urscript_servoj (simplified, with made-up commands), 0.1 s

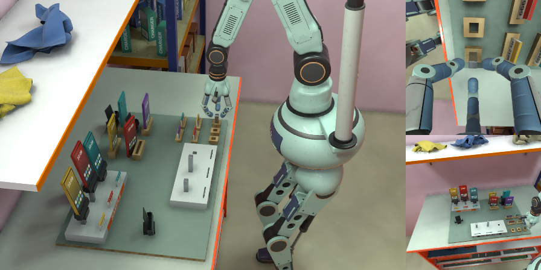R joints 12 14 141 4 19 27, 290 -64 69, 0 0 -100, 73 -68 0, 31, tips 0 -24 147, 20 12 147, -21 11 146. Torso joints 306. Base. Camera 514 1472 1231, -9 -77 -63, -99 11 0
servoj([0.2113, 0.2487, 2.4613, 0.0627, 0.3384, 0.4766])
rq_move(199)
set_thumb([0.000, -0.024, 0.147])
set_index([0.020, 0.012, 0.147])
set_middle([-0.021, 0.011, 0.146])
set_torso([0.306])
set_base([0.000, 0.000, 0.0000])

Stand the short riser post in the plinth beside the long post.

servoj([0.2070, 0.2840, 2.4660, 0.0553, 0.2962, 0.4917])
set_middle([-0.020, 0.012, 0.147])
